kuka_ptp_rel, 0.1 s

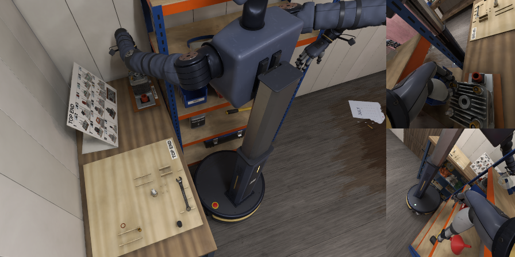R joints 72 143 -118 115 124 -70 -132, 18 -467 242, 0 0 -100, 13 99 0, 96, tips 15 -12 123, 21 106 124, 4 106 125, -13 107 122, -28 104 102. L joints 67 18 -72 34 90 -109 -144, 560 225 186, 0 0 -100, 94 33 0, 4, tips 15 -34 124, 25 -53 126, 6 -52 125, -10 -43 56, -22 -42 51. Torso joints 931. Base. Camera -430 560 1135, 47 -30 -83, -59 -81 -4

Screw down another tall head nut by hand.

L: PTP_REL {A1 -0.03, A2 0.03, A3 0.09, A4 -0.05, A5 0.06, A6 0.03, A7 0.15}
L: GRIP(0.0)
L: SET_thumb({thumb_x -0.5, thumb_y 5.5, thumb_z 1.5})
L: SET_index({index_x 1.8, index_y -4.7, index_z 1.6})
L: SET_middle({middle_x 0.0, middle_y -1.6, middle_z 0.5})
L: SET_ring({ring_x 0.2, ring_y 1.5, ring_z 0.2})
